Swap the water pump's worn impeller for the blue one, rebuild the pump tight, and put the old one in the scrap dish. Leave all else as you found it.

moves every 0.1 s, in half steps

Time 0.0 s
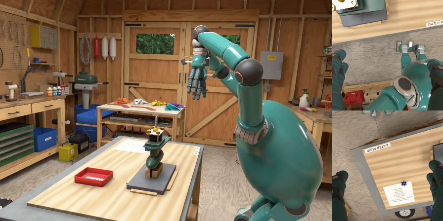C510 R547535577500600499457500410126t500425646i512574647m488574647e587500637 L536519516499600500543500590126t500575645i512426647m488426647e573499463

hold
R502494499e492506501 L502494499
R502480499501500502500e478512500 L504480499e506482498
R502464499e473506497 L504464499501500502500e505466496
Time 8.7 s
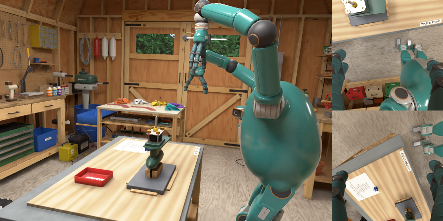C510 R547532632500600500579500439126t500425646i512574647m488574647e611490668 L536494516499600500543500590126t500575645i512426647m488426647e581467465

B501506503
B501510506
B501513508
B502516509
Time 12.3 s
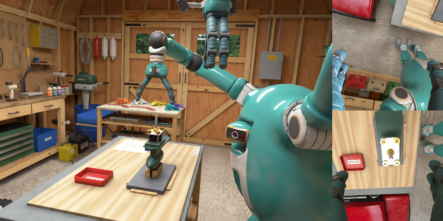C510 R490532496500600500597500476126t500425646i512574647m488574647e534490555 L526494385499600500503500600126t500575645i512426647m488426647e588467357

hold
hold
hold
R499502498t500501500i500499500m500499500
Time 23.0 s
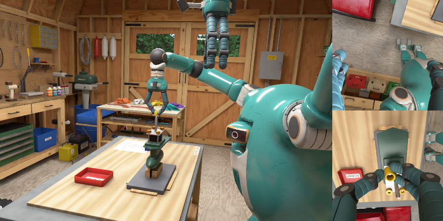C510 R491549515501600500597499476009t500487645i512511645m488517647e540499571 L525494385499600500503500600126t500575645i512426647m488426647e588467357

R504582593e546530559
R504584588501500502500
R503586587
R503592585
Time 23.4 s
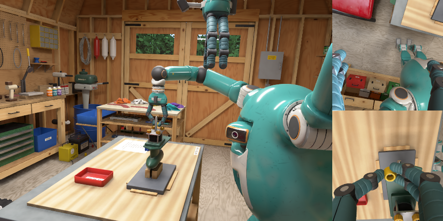C510 R492568535500600500597500476009t500487645i512511645m488517647e549507583 L526494385499600500503500600126t500575645i512426647m488426647e588467357

R502594583
R502594578
R503598574
R502602568499500503500
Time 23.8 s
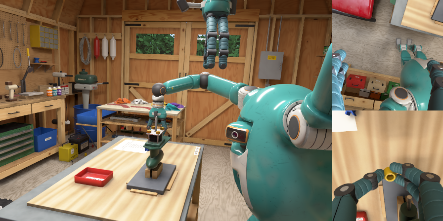C510 R492589552501600500597499476009t500487645i512511645m488517647e555514589 L526494385499600500503500600126t500575645i512426647m488426647e588467357

R501602559
R502598549t500518491i500490496m500478490e500530504
R501580530t500520489i500488495m500476489
R499558515t500523488i500486494m500474488
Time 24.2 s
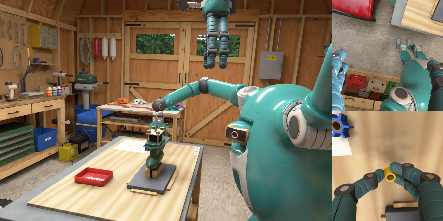C510 R493609562500600499597500476009t500488644i512511645m488516647e556521591 L526493385499600500503500600126t500575645i512426647m488426647e588466357

R500538504t500520489i500488495m500476489
R500524500t500515493i500493498m500480492
hold
R500504500
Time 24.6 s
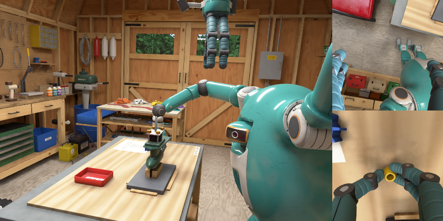C510 R493615563500600500597500476009t500487644i512511646m488516647e555524590 L526493385499600500503500600126t500575645i512426647m488426647e588466357

Ri500492497
Rt500518491i500490496m500478491
Rt500515493i500492497m500482493
R500502500t500505498i500497499m500494498
R500500500500498500500t500499500i500501500m500501500
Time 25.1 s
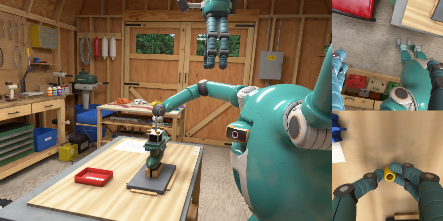C510 R493615563500600499597500477011t500486645i512511646m488516647e555524590 L526494385499600500503500600126t500575645i512426647m488426647e588466357

Rt500498500i500503500m500502500
Rt500498499i500504500m500504500
R500498500500502500500t500498499i500504500m500505500
R500496500i500503500
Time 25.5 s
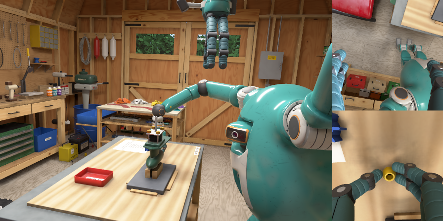C510 R493615563500600499597500477018t500483644i512515646m488520647e555524590 L526494385499600500503501600126t500575645i512426647m488426647e588466357

R500480500500502500500t500498500i500503500
R503460497t500498501i500503500m500499500
R515448488t500498501
R527444477t500498501i500502501
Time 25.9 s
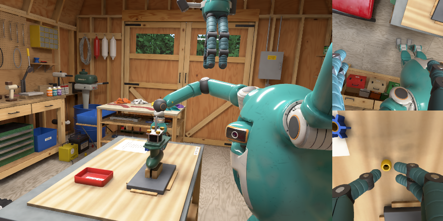C510 R495606561500600499597500476021t500481645i512518646m488520647e557521591 L526493385499600500503500600126t500575645i512426647m488426647e588466357

R534432461
R534416444500502500500
R532408434
R531410430501504497500
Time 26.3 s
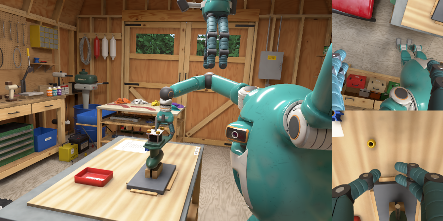C510 R502588549499600500597501475023t500480645i512519647m488520647e562514592 L526494385499600500503500600126t500575645i512426647m488426647e588466357

R528412427501506497500e491462486
R523412425499506498500
R521412421499506498500
R519414420499506498500
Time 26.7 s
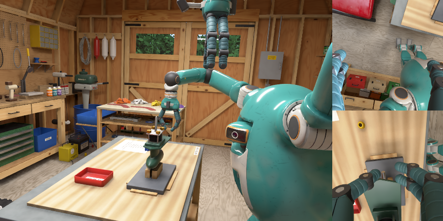C510 R507568532500600500595501470023t500480645i512519647m488520647e558506589 L526494385499600499503501600126t500575645i512426647m488426647e588467357

R515416417499506498500
R512420414499506498500
R506422410499506498500
R501426408499506498500e448458438
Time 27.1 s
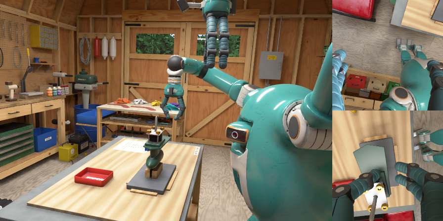C510 R509551514500600500594500465023t500480645i512519647m488520647e549499580 L526494385499600499503501600126t500575645i512426647m488426647e588467357

R495436403499506498500
R486450402500506500500
R473478414500504500500
R462510429
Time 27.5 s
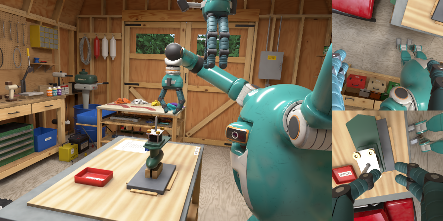C510 R506543494501600501593500462023t500480645i512519647m488520647e537492563 L526494385499600499503501600126t500575645i512426647m488426647e588467357

R449544451497502499500
R445566468498502501500
R454568486
R468556495
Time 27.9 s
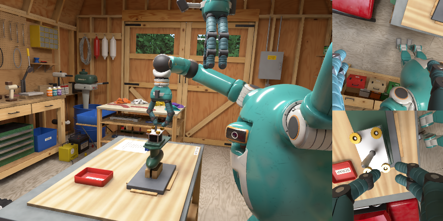C510 R496556488501600500592499461023t500480645i512519647m488520647e529498555 L525494385499600499503501600126t500575645i512426647m488426647e588467357

R485544499
R496536501
R500520500
hold
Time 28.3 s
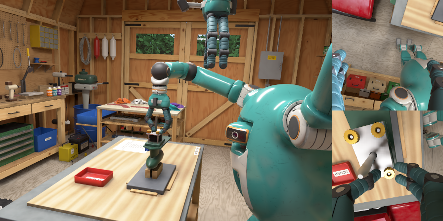C510 R495562488501600500592500461021t500481645i512519647m488520647e528502555 L526493385499600500503500600126t500575645i512426647m488426647e588467357

hold
Rt500498501
Rt500503501i500495500m500495500
R497502499501500497500t500504501
R497502499501498497500t500505500i500494500m500495500
R498502501t500506500i500494500m500494500
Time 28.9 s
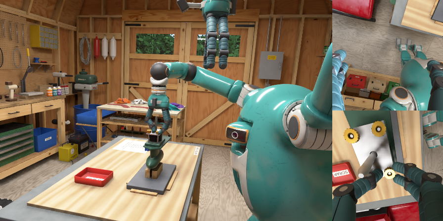C510 R494562487502600501592499462014t500485646i512515647m488516647e527502554 L525494385499600500503500600126t500575645i512426647m488426647e588467357

R498500501502498499500t500506500i500494500m500499500
Rt500502499i500498499m500498499
R498502501500496500500t500506497i500494497m500494497
R498502501500488500500t500510495i500490496m500489496
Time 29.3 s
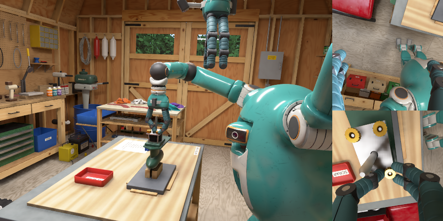C510 R494562487502600501593499463010t500487646i512514647m488515647e527502553 L526494385499600500503500600126t500575645i512426647m488426647e588467357

R498500501500472500500t500511495i500489496m500489496
R497500499498438501500t500512495i500489496m500488496e500502500
R497500499498406501500t500512494i500489495
R499500498498392501500
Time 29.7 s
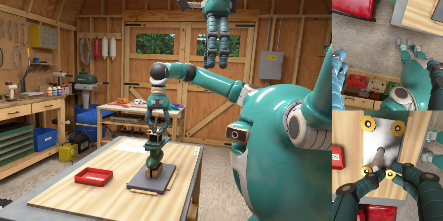C510 R494562487502600501600498506007t500489645i512512647m488514647e527503553 L526493385499600500503500600126t500575645i512426647m488426647e588467357

R499500498500396500500
R500498500500434500500
hold
hold
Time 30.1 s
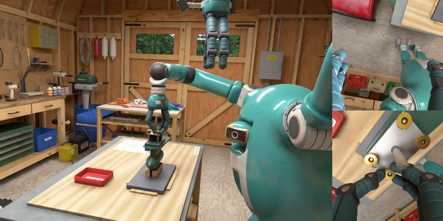C510 R494562487502600501585498553007t500488645i512512646m488514647e526506553 L526494385499600500503500600126t500575645i512426647m488426647e588467357

R499500503500500500500
hold
hold
R499500503500498500500t500509496i500493498m500491497
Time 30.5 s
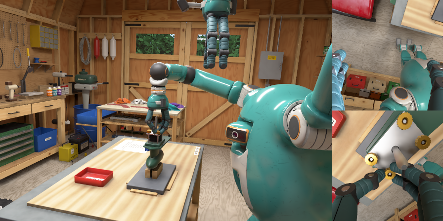C510 R494562487502600501584498554007t500488645i512511646m488514647e526506553 L526494385499600500503500600126t500575645i512426647m488426647e588467357

R501498502500496500500t500503499i500498499m500497499
R501498504t500499500i500501500m500501500
R504500505t500498500i500502500m500502500
R507500506500502500500t500498500i500503500m500503500
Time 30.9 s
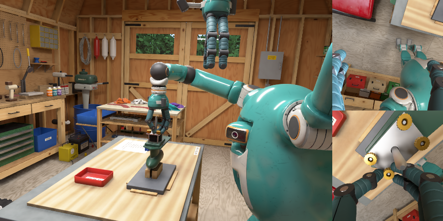C510 R494562487502600501583498555013t500485646i512513646m488516647e526506554 L525494385499600500503500600126t500575645i512426647m488426647e588467357

R508500505t500497499i500504500m500504500
R508500505t500488499i500512500m500511500
R508500503t500484499i500515500m500513500
R508500503500502500500t500484499
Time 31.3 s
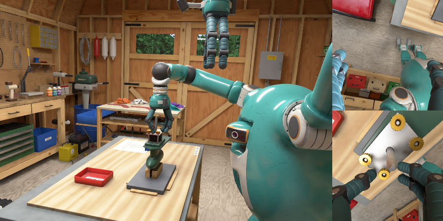C510 R496562488502600501584498555038t500470645i512525646m488527647e527506555 L526494385499600500503500600126t500575645i512426647m488426647e588467357

R508498503t500494500
R508498505t500501500
R512500504
R521500498
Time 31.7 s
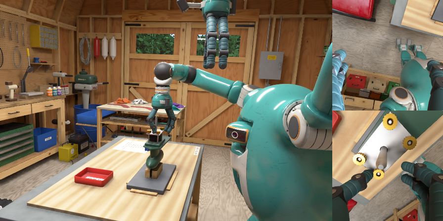C510 R498562489501600501584498554046t500467645i512530646m488530647e528505557 L525494385499600500503500600126t500575645i512426647m488426647e588467357

R526500494
R530500499t500503500
R531500507t500506500
R529500515t500509499
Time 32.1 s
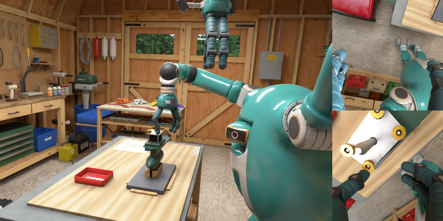C510 R504561488501600501584499555051t500462646i512530646m488530647e529505559 L525494385499600500503500600126t500575645i512426647m488426647e588467357

R521500522t500511499
R504502526t500510499
R486500525
R476500516t500499500
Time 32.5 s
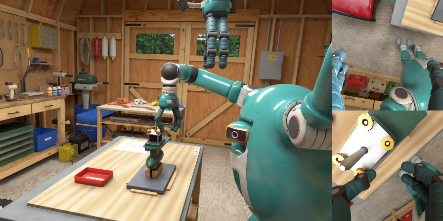C510 R504562494502600501584498554040t500473645i512530646m488530647e531505562 L525494385499600500503501600126t500575645i512426647m488426647e588467357

R471500509t500497500
R470500499t500495500
R469500491t500492501
R472500483t500490502
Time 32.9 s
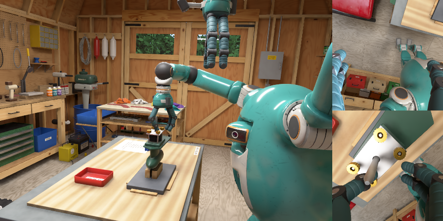C510 R498562494502600501584498554039t500474644i512530646m488530647e530506561 L526493386499600499503501600126t500575645i512426647m488426647e588467357

R481500479t500489502
R498500479
R513500482t500497500
R522500485t500502500
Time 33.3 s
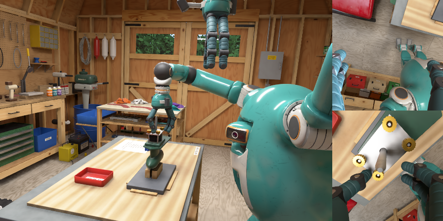C510 R498562489502600501584498554047t500465646i512530646m488530647e528506557 L526494385499600500503501600126t500575645i512426647m488426647e588467357

R525498488t500503500e504488499
R529498497t500504500
R533500507t500506499
R530502516t500508499
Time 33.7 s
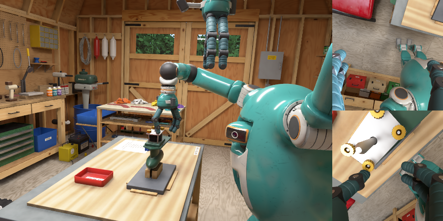C510 R504561488501600501584499554050t500463646i512530646m488530647e529504558 L525494385499600500503500600126t500575645i512426647m488426647e588466357

R522502524t500510498
R502502527t500510498
R486500525t500505499
R476500516t500499500
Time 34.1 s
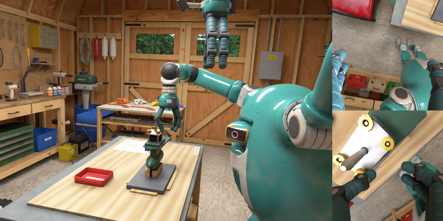C510 R504561494502600501584498554040t500473644i512530646m488530647e531504562 L525494385499600500503501600126t500575645i512426647m488426647e588466357

R472500506t500496501
R471500498
R469500491t500492502
R472500483t500490502
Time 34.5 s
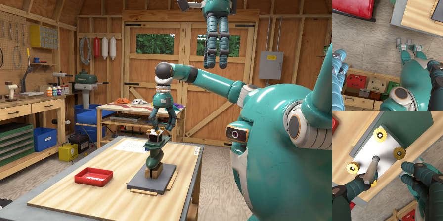C510 R498561494502600501584498554039t500474644i512530646m488530647e530505561 L526493386499600499503501600126t500575645i512426647m488426647e588466357

R481500477t500489502
R493500477t500492501
R501500480t500498500
R504500488t500502500
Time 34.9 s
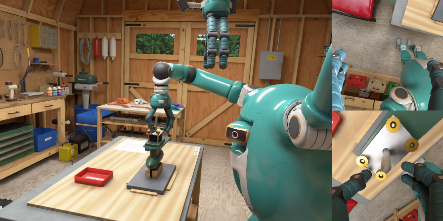C510 R497561489502600501584498554047t500465646i512530646m488530647e528506557 L526494385499600500503501600126t500575645i512426647m488426647e588466357

Rt500504500
hold
hold
R516500496
R530500495
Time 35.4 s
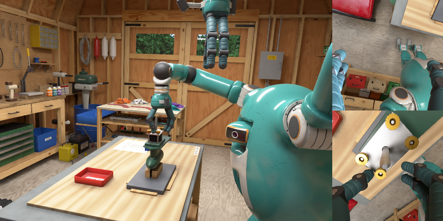C510 R498562488502600501584498554044t500469646i512530646m488530647e528505556 L525494385499600500503500600126t500575645i512426647m488426647e588466357

R534498500
R533498509t500503499
R529500515t500506499
R521502522t500509498
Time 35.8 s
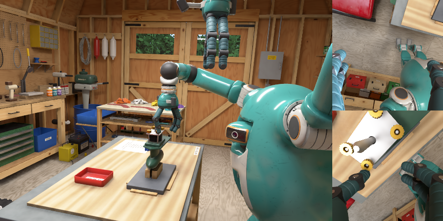C510 R505561489501600501584499555050t500463646i512530646m488530647e530504559 L526494385499600500503500600126t500575645i512426647m488426647e588466357

R504502526t500510498
R487502527t500507499
R474502521
R469500510t500500501
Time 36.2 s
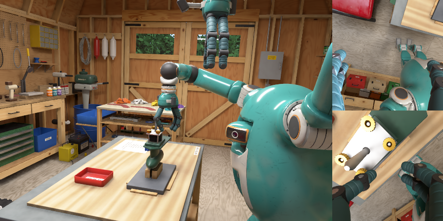C510 R503561494502600501584498554038t500475644i512530646m488530647e531505562 L525494385499600500503501600126t500575645i512426647m488426647e588466357

R469500497t500496501
R470500488t500493502
R472500483t500489502
R481502477t500486503
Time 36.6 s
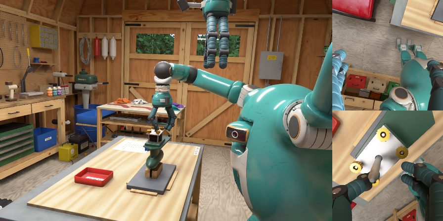C510 R497561493502600501584498554036t500476644i512530646m488530647e529506559 L526493386499600499504501600126t500575645i512426647m488426647e588466357

R498502477500500500500t500487502
R513500482t500496501
R523498487t500501500
R526500490t500503499
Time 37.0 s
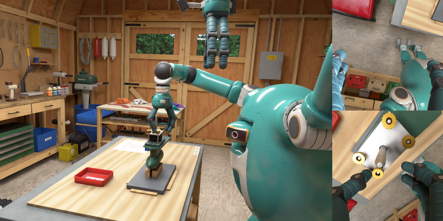C510 R499561489502600501584498554047t500466646i512530646m488530647e528506557 L526493385499600500503501600126t500575645i512426647m488426647e588466357

R527500498t500503499e507488506
R529500508t500505499
R527500515t500508499
R521498522t500510499
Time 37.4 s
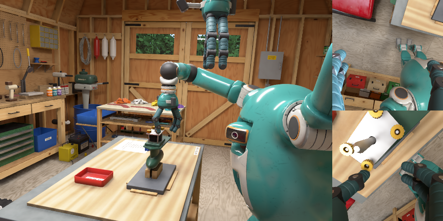C510 R504561488501600501584499554050t500463646i512530646m488530647e530504559 L525494385499600500503500600126t500575645i512426647m488426647e588467357

R504500526t500511499
R487502527
R476502520
R471500509
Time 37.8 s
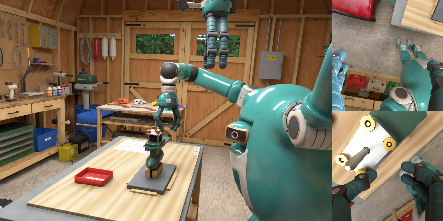C510 R503561494502600501584498554038t500475645i512530646m488530647e531504562 L525494385499600500503501600126t500575645i512426647m488426647e588467357

R470500499t500497500
R470500490t500493501
R472500483t500490502
R481500477t500487503
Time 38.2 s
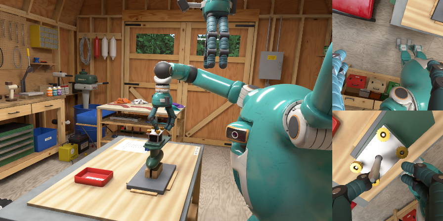C510 R497561493502600501585498553036t500477644i512530646m488530647e529505559 L526493386499600499503501600126t500575645i512426647m488426647e588467357

R498502477t500488502
R513500484t500495501
R523500487t500501500
R526500490
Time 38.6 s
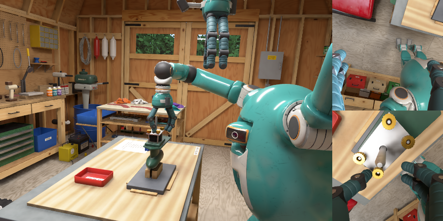C510 R499561489502600501584498554047t500466646i512530646m488530647e528505557 L526493385499600500503501600126t500575645i512426647m488426647e588467357

R527500498
R531500507t500505499
R529500515t500507499
R521500522t500510498
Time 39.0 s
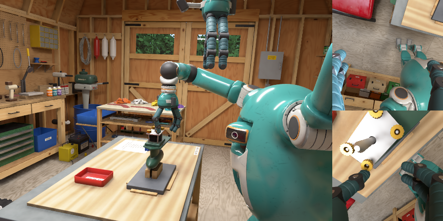C510 R504561489501600501584499554050t500463646i512530646m488530647e529504559 L525494385499600500503500600126t500575645i512426647m488426647e588467357

R504502526t500511498
R487502527
R474502521t500504500
R471500509t500498501
